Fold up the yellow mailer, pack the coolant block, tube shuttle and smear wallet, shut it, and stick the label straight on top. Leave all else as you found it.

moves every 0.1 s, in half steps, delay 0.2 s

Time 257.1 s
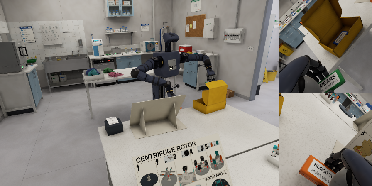C519 R573667610501600497533497406041t516521624i520577625m504578625r488577622l472576609e487593642 L682639703500600497493503600032t515475624i521429625m504429625r487428621l473431609e701591807

R593454542500496500500e587504462
R593452542e591500466
R595462541500498500500e598504470
R601474540500496500500e606504476
R605488538e612512485
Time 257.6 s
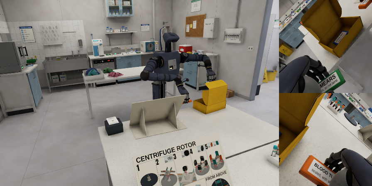C519 R601655622501600497536497407041t515521624i521577625m504578625r487577622l472576609e515596630 L682639703500600497493503600032t515475624i521429625m504429625r487428621l473431609e701591807

R604496535498496499500e611512494
R604500535498496499500e610514503
R605498534498496499500t499519495l500499500e610508510
R608498526500496500500e608504516
R607500513500496500500e599504522
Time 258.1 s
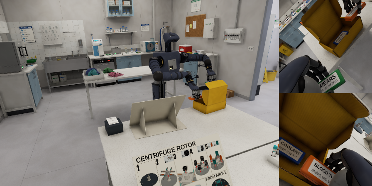C519 R626653631501600497539496408041t515521624i521577625m504578625r487577622l472576609e539598628 L683639703500600497493503600032t515475624i521429625m504429625r487428621l473431609e701591807

R604504489500494500500e585502525
R594508470e572500525
R557506474501498498500
R518502488
hold
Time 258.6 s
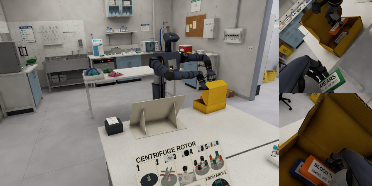C519 R656654631501600497543497410041t515521624i521577625m504578625r487578622l472576609e566599635 L683639703500600497493503600032t515475624i521429625m504429625r487428621l473431609e701591807

hold
hold
hold
R505534493
R506566487
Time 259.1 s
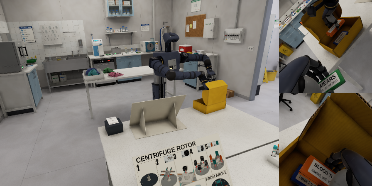C519 R656654630501600498543497410041t515521624i521577625m504578625r487578622l472576609e566599635 L682639703500600497493503600032t515475624i521429625m504429625r487428621l473431609e701591807

R505574486
R504558488e508524510
R502544494e504516508
R500532500e501514506
R499524502
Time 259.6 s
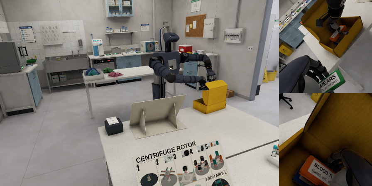C519 R658669627501600498543498410041t515521624i521577625m504578625r487578622l472576609e567607638 L683639703500600497493503600032t515475624i521429625m504429625r487428621l473431609e701591807

R500518500
R500510500
Rt499515497i500491499m500496499
Rt500505499i500497500m500499500r500499500
Rt500499500i500501500m500501500r500501500l500501500
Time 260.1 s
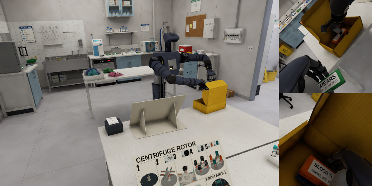C519 R658674628501600498543497410041t515521624i521577625m504578625r487578622l472576609e568609639 L683639703500600497493503600032t515475624i521429625m504429625r487428621l473431609e701591807

Rt500498500i500502500m500502500r500502500l500503500
Rt500498500i500502500m500503500r500503500
Rm500502500l500502500
Rt500496500i500504500m500503500r500503500l500505500
Rt500494500i500501500m500501500l500505500
Rr500501500
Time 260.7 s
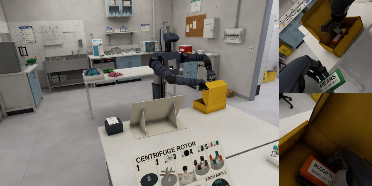C519 R658674628501600498543497410047t515518624i521579626m504581625r487580622l472579609e568609639 L683639703500600497493503600032t515475624i521429625m504429625r487428621l473431609e701591807

hold
Rt500497500i500502500m500502500r500502500l500503500
hold
hold
hold
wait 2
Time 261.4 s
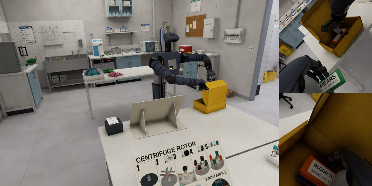C519 R658674628501600498543497410057t515511624i521583626m503584625r487584622l472586609e568609639 L683639703500600497493503600032t515475624i521429625m504429625r487428621l473431609e701591807

R500498500
R500488500
R500474500
R498452503
R494432508m501499500r500499500l500499500
R485424526497498498500e484462481
R473428547492496494500t500503500i500497500m500497500r500497500l500496500e479464481
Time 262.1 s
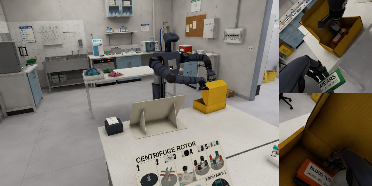C519 R658667628502600498543497410057t515511624i521583626m504584625r487584622l472586609e567607638 L683639703500600497493503600032t515475624i521429625m504429625r487428621l473431609e701591807

R457454570484492491500t501506500m500499500l500497500
R441482586478488490500t500503500m500497500r500497500l500497500
R437508592475486487500t500503500i500498500m500498500r500496500l500497500e475520497
R439528592472488488500t500508499i500495499m500496499r500494500l500495500e491532506
R448552586475490490500t500504500i500495500m500495500e504544515
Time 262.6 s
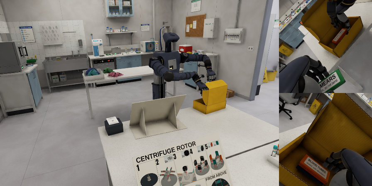C519 R646654646511598482549479415050t515515624i521580626m504580625r487580622l472581609e559603633 L682639703500600497493503600032t515475624i521429625m504429625r487428621l473431609e701591807

R458570578481490489500t500504500i500495500m500495500r500495499l500495500e510556524
R462582569484492489500t500502500i500496500m500496500e510562528
R465582558488494489500t500501500i500499500m499500500r500498500e508562530
R478552536493496493500t500508499i500496500m500498500
R491520513t500501500i500499500m500499500
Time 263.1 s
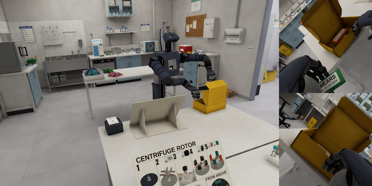C519 R635670664522592467552460424037t515521624i521573625m504574625r487573621l473575609e561614638 L683639703500600497493503600032t515475624i521429625m504429625r487428621l473431609e701591807

Rt500508498i500495499m500497499
Rt500497500i500501500m500499500
Rt500497501
Rm500500501 Li501505499r499501500
hold
R499498497
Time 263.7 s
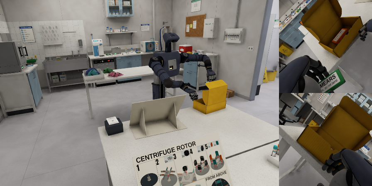C519 R633674666525590465552457426033t515524624i521571625m504572625r487573622l473575609e561619640 L683639703500600497493503600032t515475624i521429625m504429625r487428621l473431609e701591807

hold
hold
hold
L485504458500494500500
L469512418500488500500
L461524398500486500500
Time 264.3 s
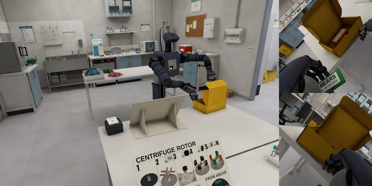C519 R633674666525590465552457426035t515522624i521572625m504572625r487573622l473575609e561618640 L682640701500600497491503600032t515475624i522429625m504429625r486428622l473431609e702594803

L460532400500486500500
L459528401500486500500
L459518404498486499500
R499500502 L461514401498486499500e476536379
L464516397501486498500
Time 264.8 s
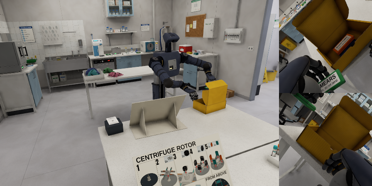C519 R633674666525591465552457426035t515522624i521572625m504572625r487573622l473575609e561619640 L671646674500600497478503598032t515475624i522429625m504429625r486428622l473431609e702613771

L467518397501488498500t500489497r501502500
L464520400498486499500
L456520404498484499500
L451518406498484499500
L455518403498486499500
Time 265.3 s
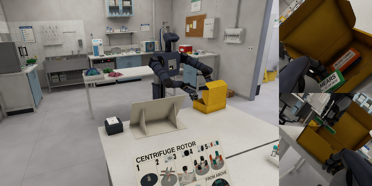C519 R633674666525591465552458426035t515522624i521572625m504572625r487573622l473575609e561619640 L662651647501600498466502594032t515475624i522429625m504429625r487429622l473431609e692620741

L463518409498486499500e442496419
L481510443
L495504479
hold
hold
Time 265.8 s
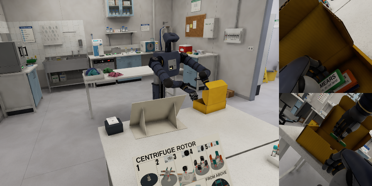C519 R633674666525591466552458426035t515522624i521572625m504572625r487573622l473575609e561618640 L654655629502600498457503590032t515475624i522429625m504429625r487429622l473431609e680620724

L506528492
L510556482
L507558486
L505542493
L503530499
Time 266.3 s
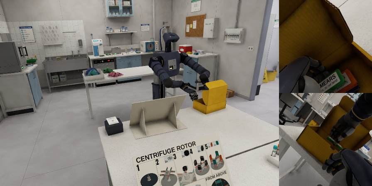C519 R633674666525591466552458426035t515522624i521572625m504572625r487573622l473575609e561618640 L656663627501600498457503590032t515475624i522429625m504429625r487429622l473431609e678623724

L501524503
L499514502
L498508499
L500504500r500503499
Lt500492498i499504499m500503499r500502499
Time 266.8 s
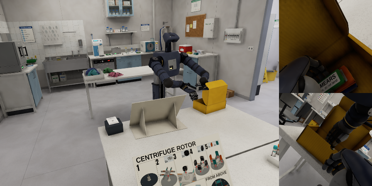C519 R633674666525591465552458426035t515522624i521572625m504572625r487573622l473575609e561618640 L656669627502600497457503590032t515475624i522429625m504429625r487429622l473431609e677625725

Lt500497500i500501500m500501500r500501500
Lt500501500i500499500m500499500r500499500l500499500
L500502500t500502500i501498500m500498500r500497500l500497500
Lm500498500
Li500499500
Lt500503500i500497500m500496500r500497500l500497500
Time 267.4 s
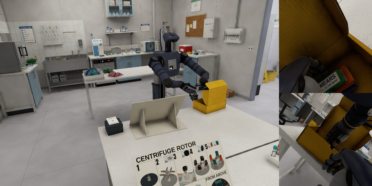C519 R633674666525591465552457426035t515522624i521572625m504572625r487573622l473575609e561618640 L656669627502600497457503590035t516477624i522427625m504427625r487428621l473430609e677625725

Li500498500m500495500
hold
Lt500503500m500499500r500498500l500495500
Lt500504500i499498500m500499500r500497500l500493500
Li499497500
